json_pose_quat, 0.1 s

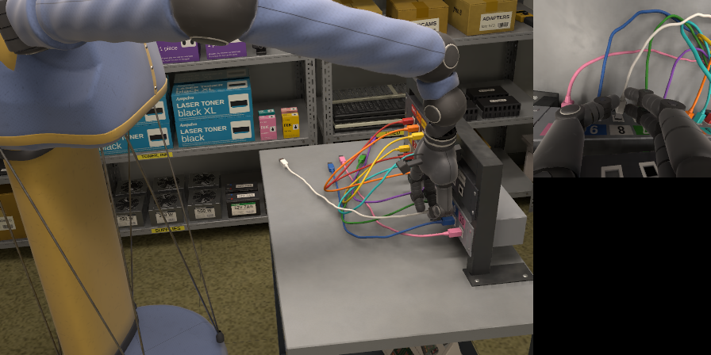R 881 -182 81, -5 23 -97, -48 85 22, 6, tips 0 -15 175, 15 12 177, -15 15 178. Base. Camera 882 -1336 802, -25 83 -49, 96 25 -7
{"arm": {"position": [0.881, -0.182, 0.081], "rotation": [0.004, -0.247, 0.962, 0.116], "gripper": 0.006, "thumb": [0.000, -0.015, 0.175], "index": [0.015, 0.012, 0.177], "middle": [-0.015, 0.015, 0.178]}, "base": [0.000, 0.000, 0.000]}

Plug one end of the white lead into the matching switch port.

{"arm": {"position": [0.885, -0.180, 0.080], "rotation": [0.005, -0.247, 0.963, 0.110], "gripper": 0.001, "thumb": [0.000, -0.005, 0.171], "index": [0.015, 0.006, 0.174], "middle": [-0.015, 0.004, 0.174]}}
